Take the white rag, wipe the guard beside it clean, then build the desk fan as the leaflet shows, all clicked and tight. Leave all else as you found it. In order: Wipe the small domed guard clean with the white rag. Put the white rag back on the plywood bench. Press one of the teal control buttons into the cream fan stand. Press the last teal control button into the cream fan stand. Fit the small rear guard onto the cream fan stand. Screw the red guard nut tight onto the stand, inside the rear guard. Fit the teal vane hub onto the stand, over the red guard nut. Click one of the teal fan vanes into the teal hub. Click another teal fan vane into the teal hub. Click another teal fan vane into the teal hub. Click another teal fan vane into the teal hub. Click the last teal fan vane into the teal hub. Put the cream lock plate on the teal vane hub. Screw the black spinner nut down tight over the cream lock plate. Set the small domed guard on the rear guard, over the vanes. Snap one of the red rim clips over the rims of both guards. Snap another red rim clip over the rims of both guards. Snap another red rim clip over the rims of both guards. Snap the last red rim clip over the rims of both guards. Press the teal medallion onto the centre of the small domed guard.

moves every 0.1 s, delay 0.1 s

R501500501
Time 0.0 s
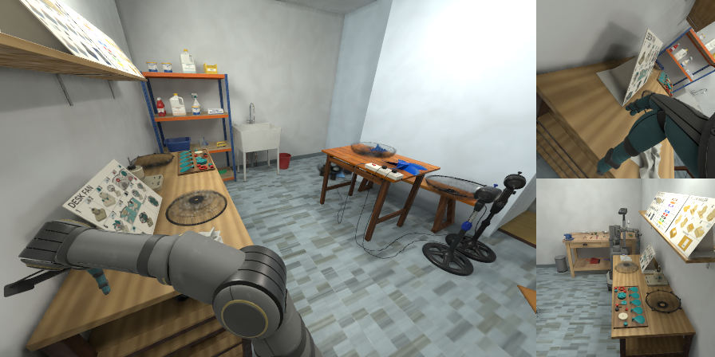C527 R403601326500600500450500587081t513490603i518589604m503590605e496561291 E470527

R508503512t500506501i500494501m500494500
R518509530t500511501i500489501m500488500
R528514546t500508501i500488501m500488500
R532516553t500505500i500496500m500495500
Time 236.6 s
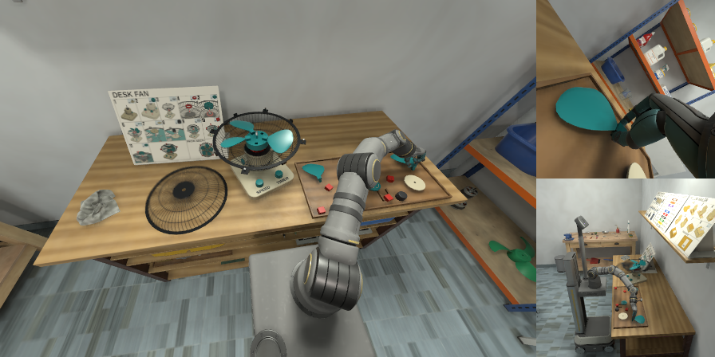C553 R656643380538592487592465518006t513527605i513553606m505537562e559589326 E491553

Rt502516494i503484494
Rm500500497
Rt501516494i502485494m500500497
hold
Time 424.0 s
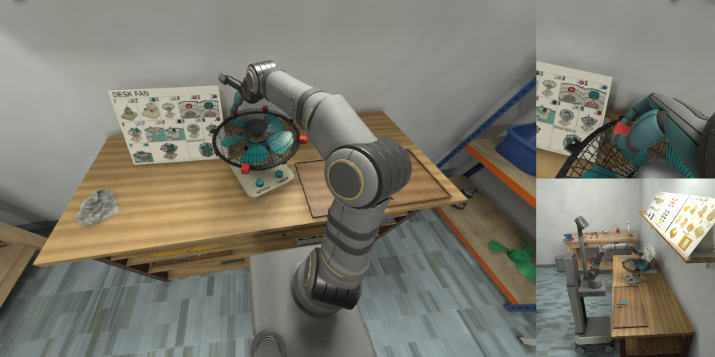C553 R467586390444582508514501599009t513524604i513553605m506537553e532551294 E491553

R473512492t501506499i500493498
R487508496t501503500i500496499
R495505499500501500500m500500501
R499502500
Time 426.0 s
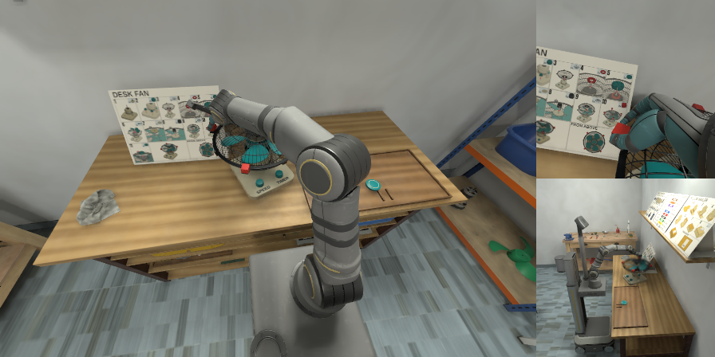C553 R451599388445582512519499598010t514522605i513553605m506537555e526553298 E491553

hold
R501502501t500506498i501494498m500500501
R501504501t501512497i502489497
R501506500t502517494i503484494m500500499
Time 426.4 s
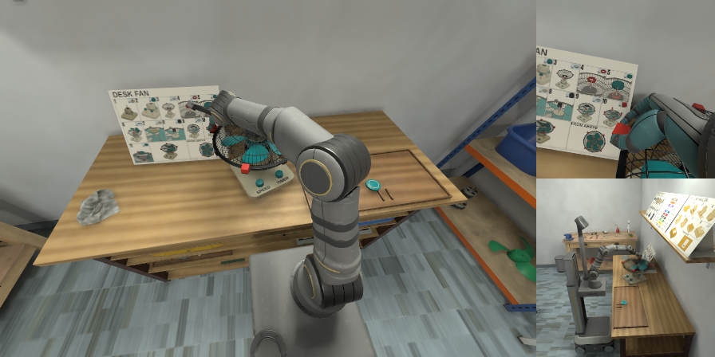C553 R451600388445582512519499598010t513523604i513553605m506537555e526553298 E491553

R501506500
R501507500t501518494i502484494m500500498
R501508501t502521493i503480492
R500509501500500500500t502524491i504476490m500500499
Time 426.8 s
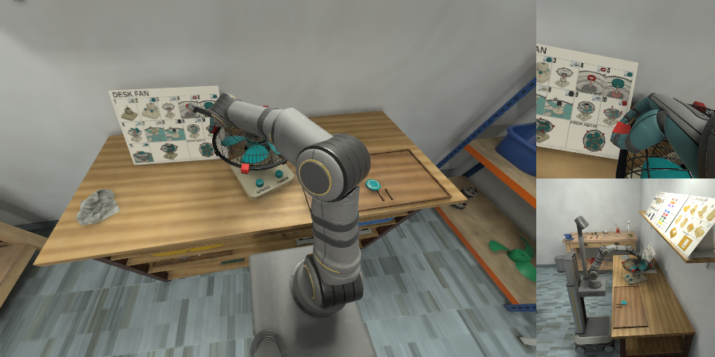C553 R451601388444582512519498598009t514524604i513553605m506537554e525553298 E491553

R500509501t502528489i504473487
R499510501t501531486i502470484
R500510501t501534483i506468482
R500510501t501535481i507467480
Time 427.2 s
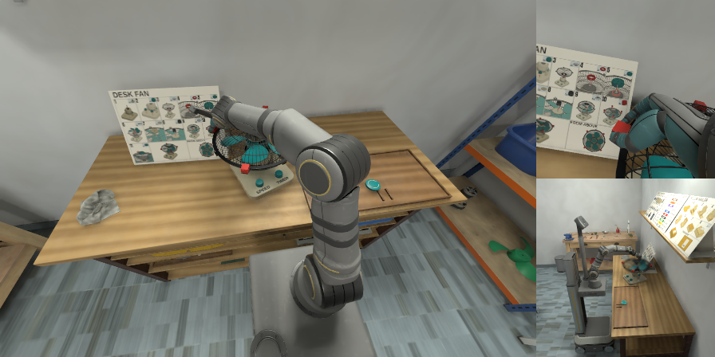C553 R451602389444582513518498598008t516524604i513552605m506537553e525553298 E491553

Rt501535482
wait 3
R499507501
R499505501
R499503501
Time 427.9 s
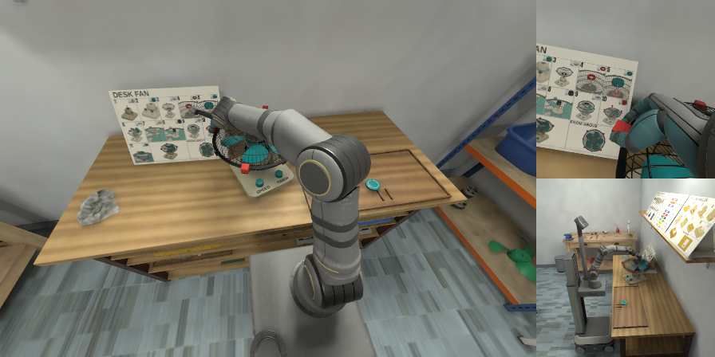C553 R451602388444582513518498598008t516525604i513552604m506537553e525553298 E491553

R500502501
R500500501
R500500501t500528488i505473487
R500500501t500510497i501490497
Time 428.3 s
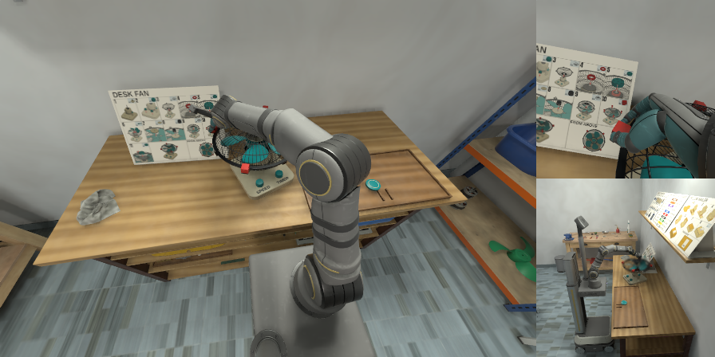C553 R451602388444582512519498598008t515524604i513552604m506537553e526553298 E491553

Rt501500500i500501500
Rt501499500
Rt501499500i501502500
Rt500499500i500502500
R500500501t500494500i500506500m500500501
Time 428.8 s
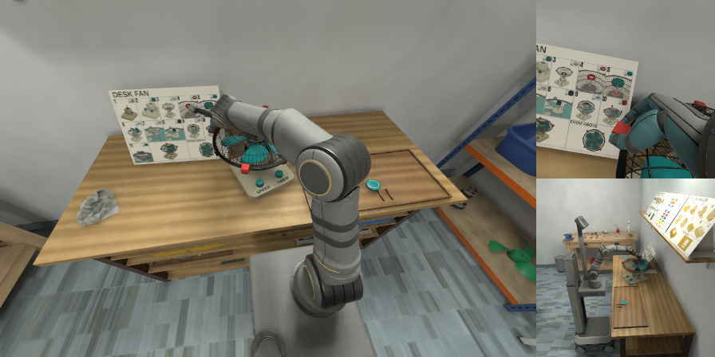C553 R451602388444582512519498598012t516522604i513555605m506537553e526553298 E491553

Rt498494500i499506500m500499505
Rt498496500m500500505
Rt498499500m500500505
Rt498501500m499500505
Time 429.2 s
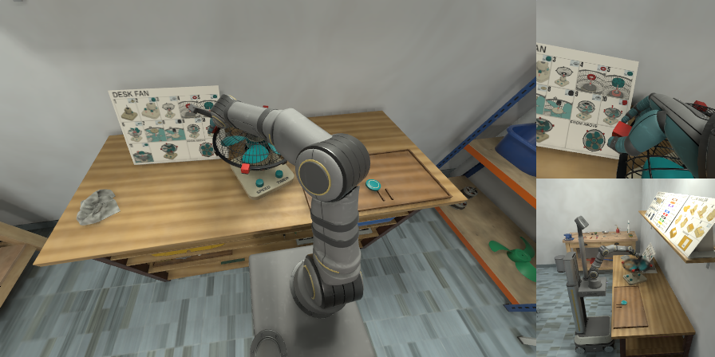C553 R451602388444582512519498598020t514517604i513561605m506537558e526553298 E491553

hold
hold
R501491500m500500501e504500502
R503480500t500496500i500503500
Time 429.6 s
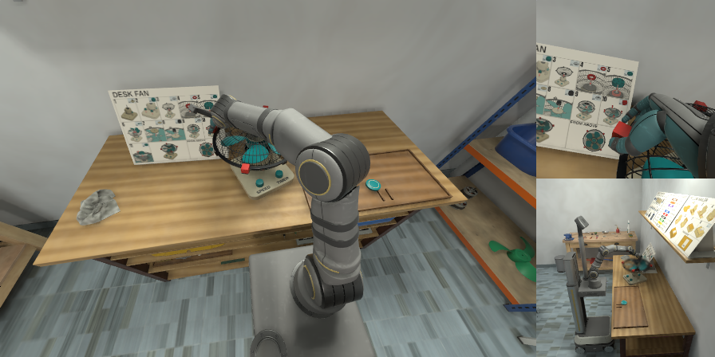C553 R451602388444582512519498598019t513518604i512561605m505536562e526553298 E491553

R512465499500500499500t500491500i500509500
R523457497499500498500t500486500i500514500
R539463494499500496500t500483500i500517500
R552475492499499495500t500485500i500515500
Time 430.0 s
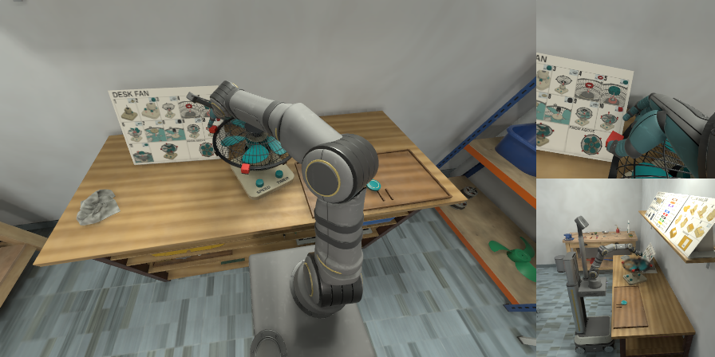C553 R456590388446583512519498598034t513508605i512572605m505536562e530551294 E491553

R560487491498499493500t500490500
R563493490498499493500
R563497490498499493500
R564499490498499493500
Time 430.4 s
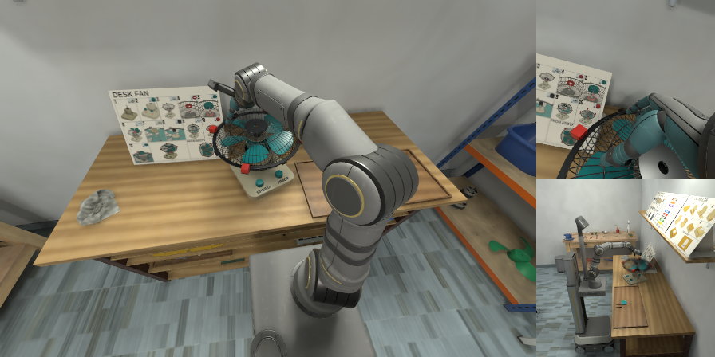C553 R477585384452587510517499598053t513495605i512584605m505536562e533547282 E491553

R564500490498499493500
R564501490498499492500
R563501489498499492500
R563503489498499493500
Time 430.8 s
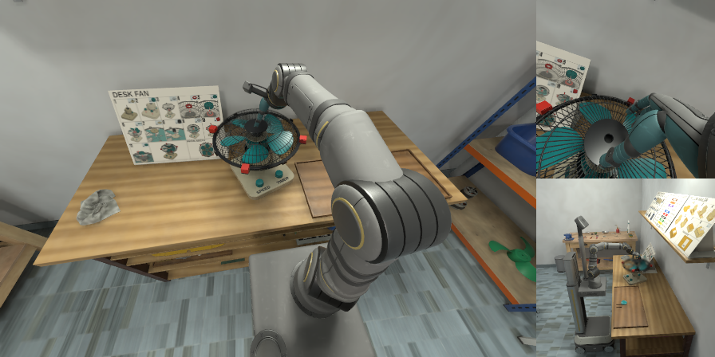C553 R497585381459591508516499599053t513495605i512584605m505536562e532546274 E491553

R563505489498499493500
R562509489498499493500
R560515489498500493500
R559521489499500493500
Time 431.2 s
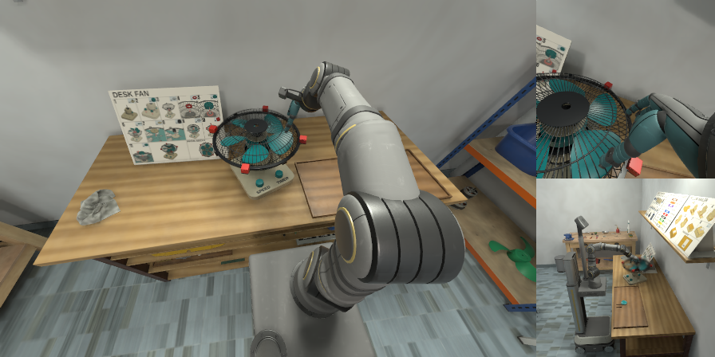C553 R523587376468594506515499599053t513495605i512584605m505536562e532546268 E491553

R557526489499500493500
R556530489498499493500
R554532489498499493500
R553533489498499494500
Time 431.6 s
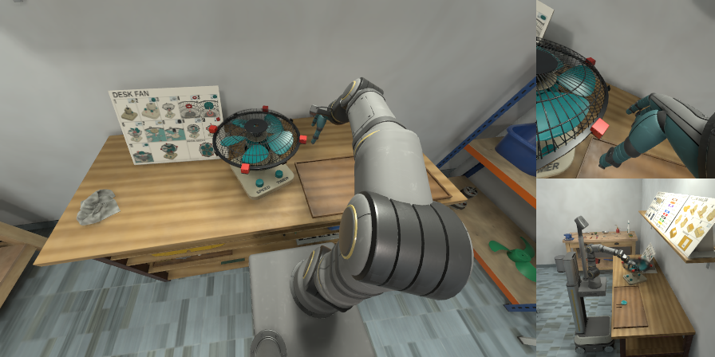C553 R544597371476597504514499599053t513495605i512584605m505536562e533546269 E491553

R553533489499500494500
R553533489499500494500
R553533489499499494500
R553533488499499493500
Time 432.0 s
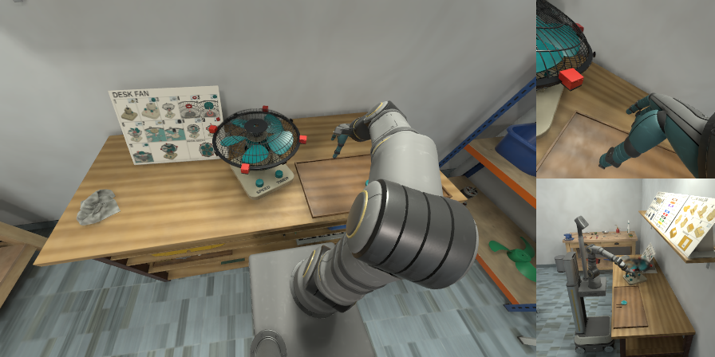C553 R563609367483598503514500599053t513495605i512584605m505536562e537546272 E491553

R553534488499499493500
R553533488499500493500
R553533488499500494500
R553533488499500494500
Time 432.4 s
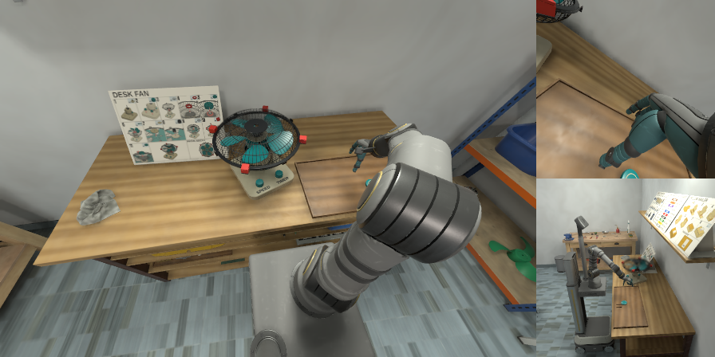C553 R583621362490600501513500599053t513495605i512584605m505536562e543547279 E491553

R553534488499499494500
R551532488499499494500
R539524491499500495500
R525515494
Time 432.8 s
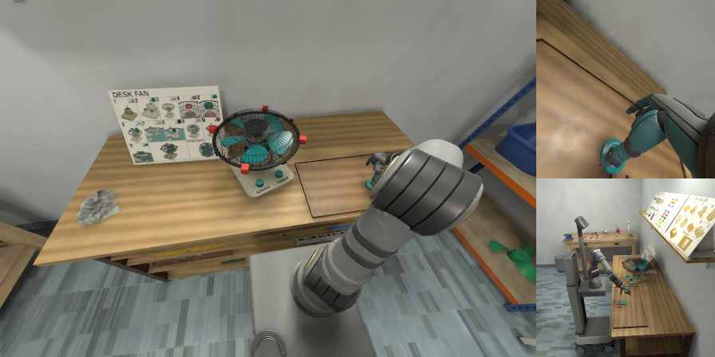C553 R602633358497600500511500599053t513495605i512584605m505536562e552550286 E491553

R512507498500500498500
R505503499e505501499
Re503500497
hold
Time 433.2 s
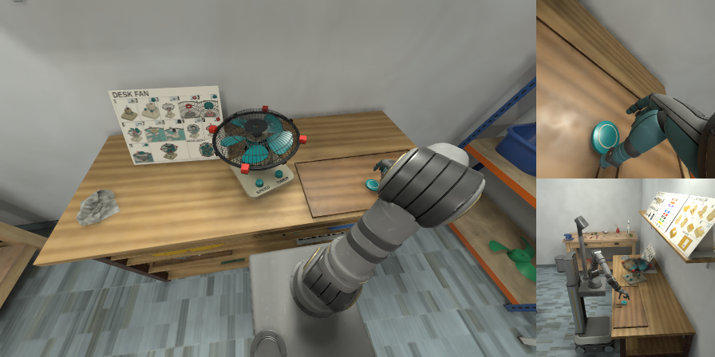C553 R606636357499600500512500599053t513495605i512584605m505536562e554551287 E491553

hold
R500500501
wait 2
Ri501500500m500500501
Rt500499500i502501500m500501510
Rt500497500i505503500m499511529
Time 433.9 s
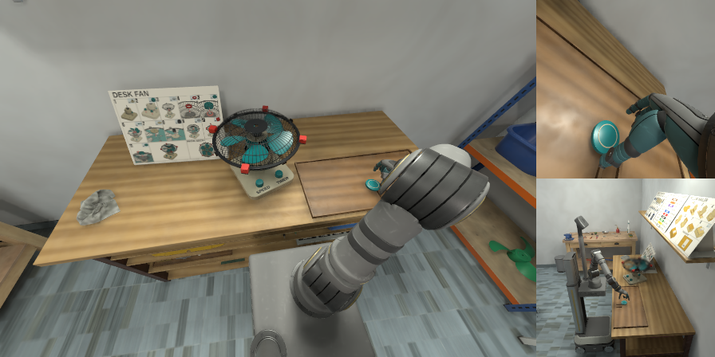C553 R606636357499600500512500599053t513495605i513584605m505536563e554551287 E491553

Rt500495499i506505499m499537540
Ri506504499m500549532
Rt500497499m501542515
Rm501525502
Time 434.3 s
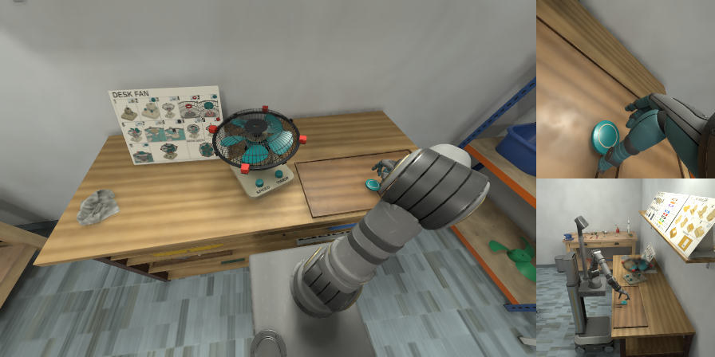C553 R606636357499600500512500599077t513491604i519587605m504574605e554551287 E491553

hold
hold
hold
hold
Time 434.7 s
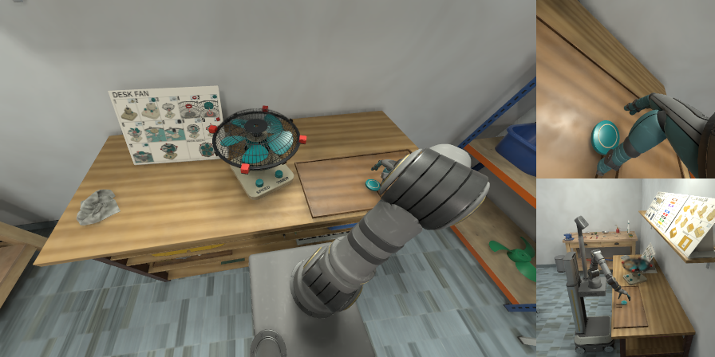C553 R606636357499600500512500599081t512489603i520587605m505590605e554551287 E491553

R500510500500500499500t500509501i500496500m501494500
R500519500i500496500
R500523500t500507501i500497500m500494500
R500520500i500501499m500495500
R499516500i500503498
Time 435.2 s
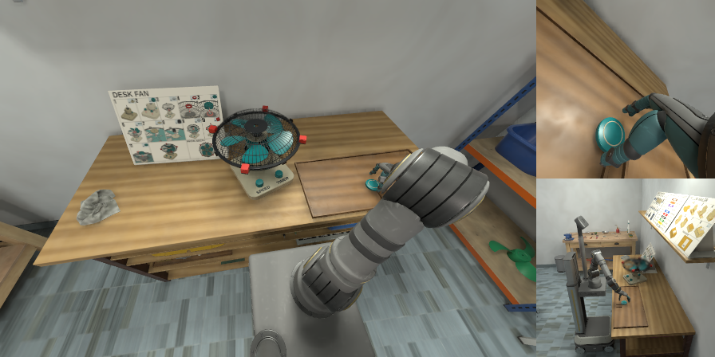C553 R606642356500600500512500599072t513498604i520579607m505584605e557552288 E491553

R499511500i500504498
R500506500t500505501i500506499m500498501
Rt500501500m500499500
R500501501i500502498
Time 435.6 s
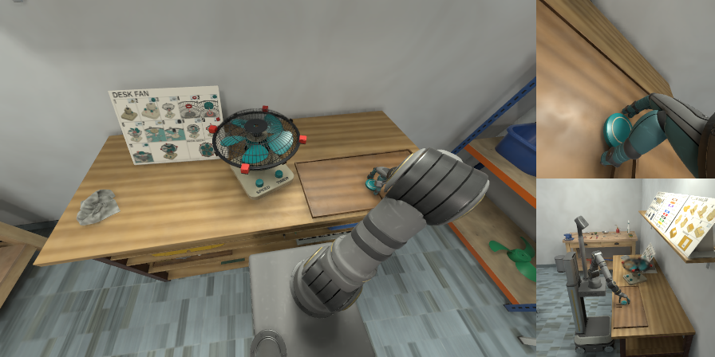C553 R606646356500600500512500599069t513499605i520582607m505580605e558553289 E491553

R500500501t500501500i500497499m500498500
Rt500507500i500491499m500492500
Rt500511500i500489500m500488500
Rt500510500i500488500m500488500
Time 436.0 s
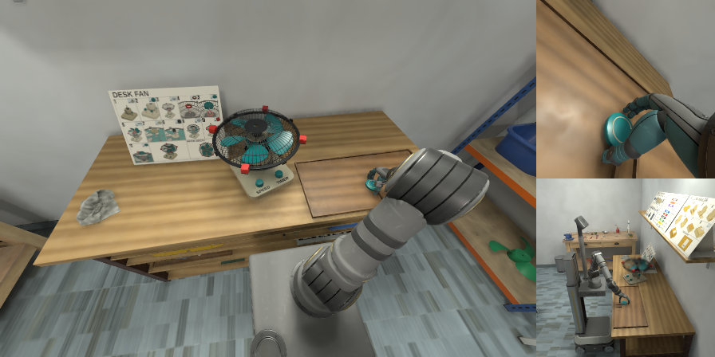C553 R606646356500600500512500599061t513503605i520577605m505576605e558553289 E491553

Rt500510500i500488500m500489500
Rt500501500i501500500m500499500
Rt500509500i500499500m500497499
Rt501516499i499497500m500495499
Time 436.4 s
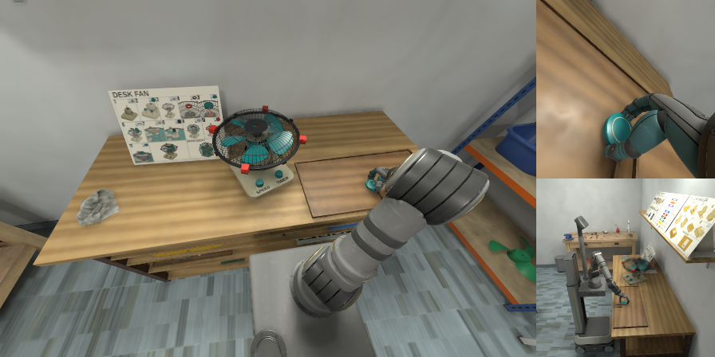C553 R606646356500600500512500599052t513506605i520570605m505570606e558553289 E491553

Rt501517498i499495500m500493498
Rt501517498i499493500m500490498
Ri500491499
hold
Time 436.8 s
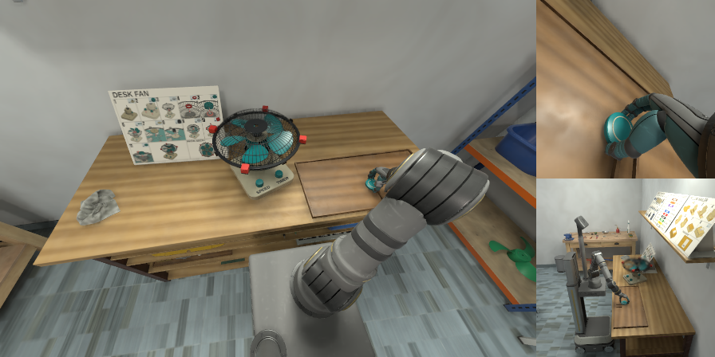C553 R606646356500600500512500599049t513509605i520571606m506571605e558553289 E491553

hold
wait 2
R499500500
hold
hold
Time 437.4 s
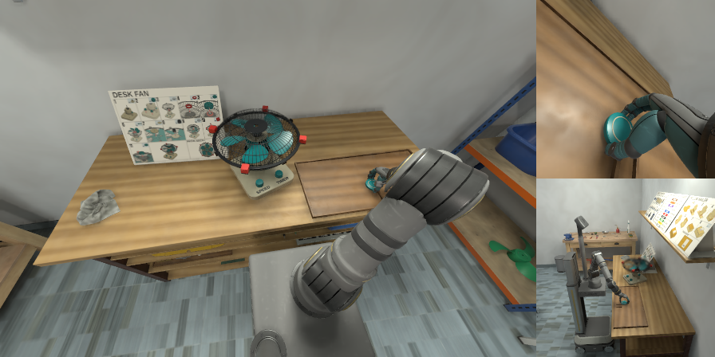C553 R606646356500600500512500599049t513508605i520570605m506570605e558553289 E491553

hold
R490481503
R479463505500499500500
R465453508
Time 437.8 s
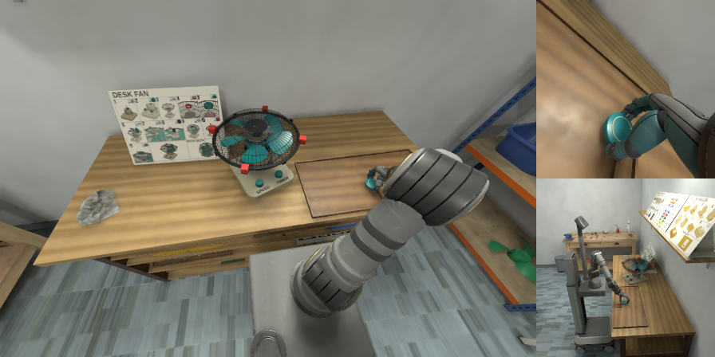C553 R603641357500600500511500599049t513508605i520570605m506570605e554551287 E491553

R458457509500498500500
R454460511
R453461511500498500500
R452462511
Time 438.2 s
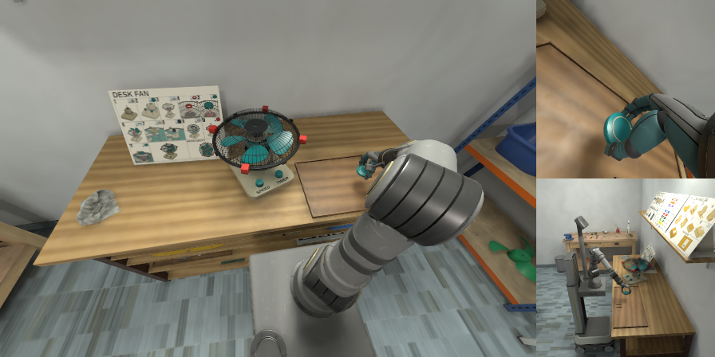C553 R587625361501600500509500600049t513508605i520570605m506570605e543547278 E491553

R452462511500498501500
R452462511
R452462511499498501500
R452462511499498500500
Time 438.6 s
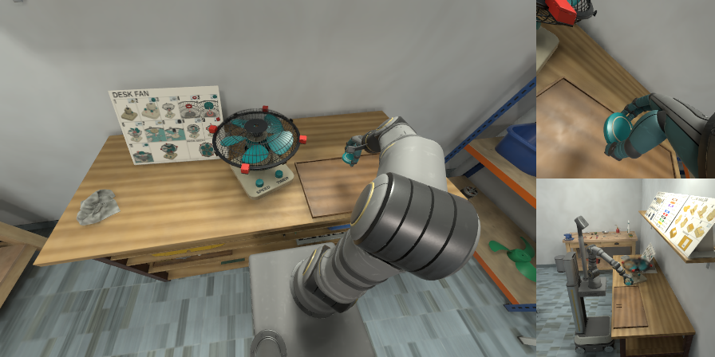C553 R570611364500600500507500600049t513508605i520570605m506570605e535546271 E491553

R452462511500498500500
R452462511
R451464511500498501500
R449468511
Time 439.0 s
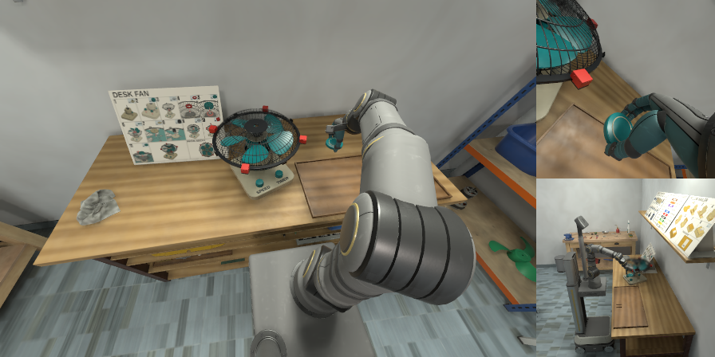C553 R552598368501600500505500600049t513508605i520570605m506570605e532546267 E491553

R447472512500498500500
R445477512500498500500
R443481512500497500500
R442485512
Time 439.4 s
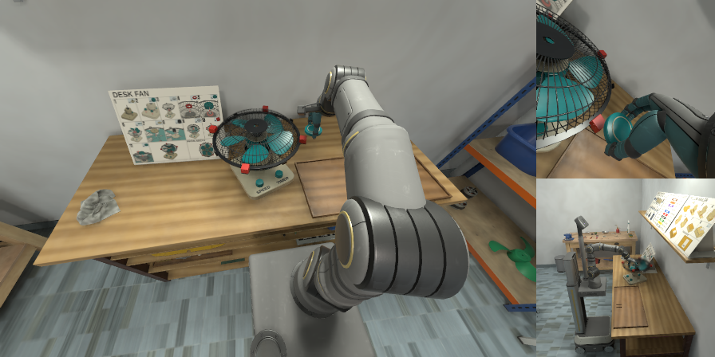C553 R532589372501600500503500600049t513508605i520570605m506570605e531546268 E491553

R441487512500498501500
R440489512500498501500
R440491512500497501500
R440492512
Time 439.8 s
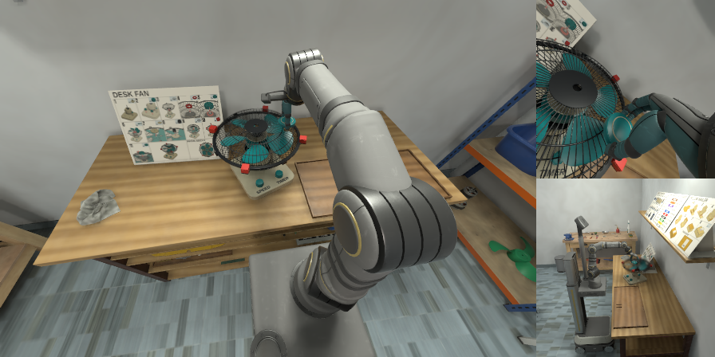C553 R510585376500600499500501600049t513508605i520570605m506570605e532546275 E491553

R443492512501498500500
R454493509
R469496506
R484498503500499501500
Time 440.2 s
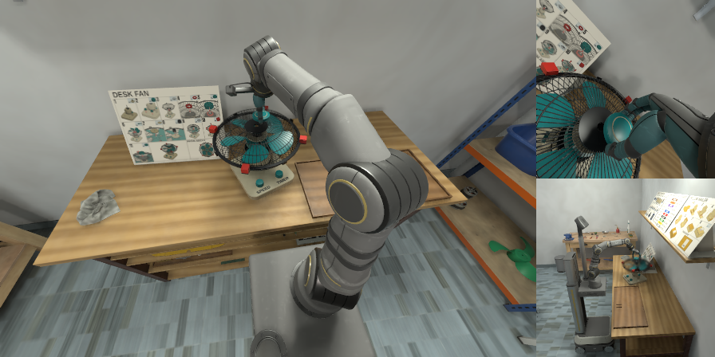C553 R493582380501600500498500600049t513508605i520570605m506570605e533548286 E491553

R493499502
hold
hold
hold
hold
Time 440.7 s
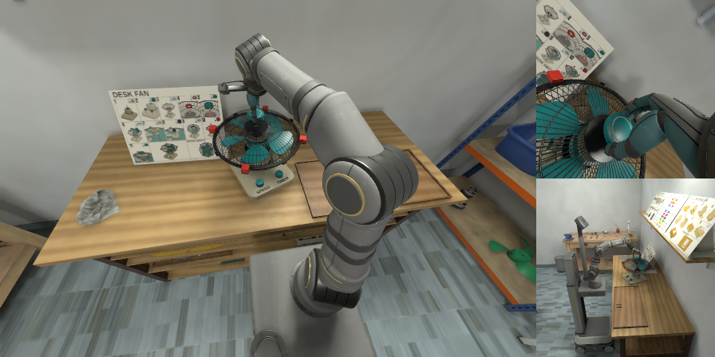C553 R491582380500600500498500600049t513508605i520570605m506570605e533548287 E491553

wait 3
R502500500
hold
hold
R501499501
hold
hold
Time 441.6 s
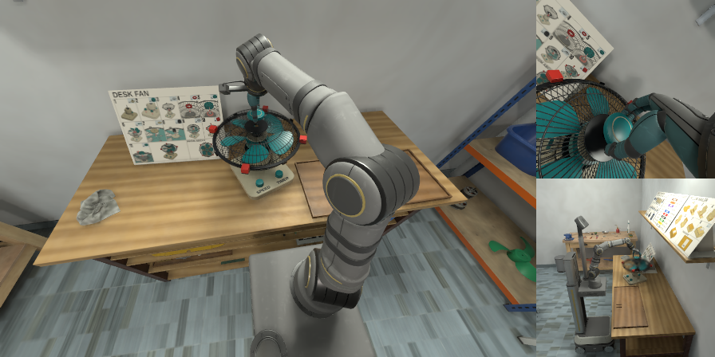C553 R491582380500600500498500600049t513508605i520570605m506570605e533548287 E491553

R500513501500500499500
R499525502
R499526502500500498500t502517498i498493500
R500516502
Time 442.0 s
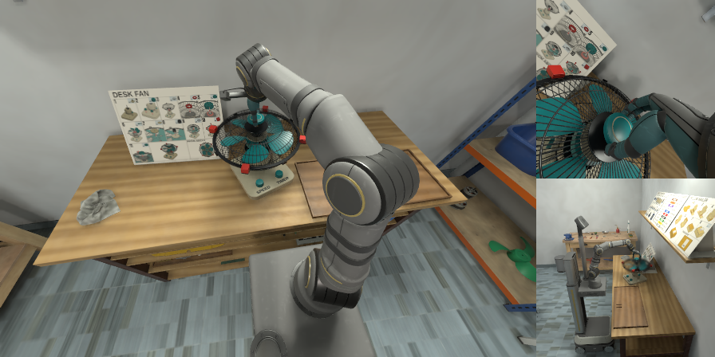C553 R491588380501600500498500600049t513508605i520570605m506570605e533548287 E491553

R501507501
R501504501
R501503500
R501504501
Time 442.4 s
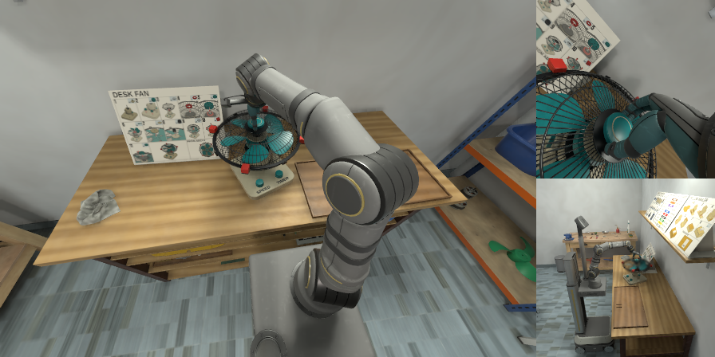C553 R491590381502600500498500600049t514508605i519570606m506570605e533548287 E491553

Rt500517498
hold
R500502501500500500500
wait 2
R501501501500500501500t499513499i500495500m500493499
R501500501500500502500t500504500i500498500m500498500
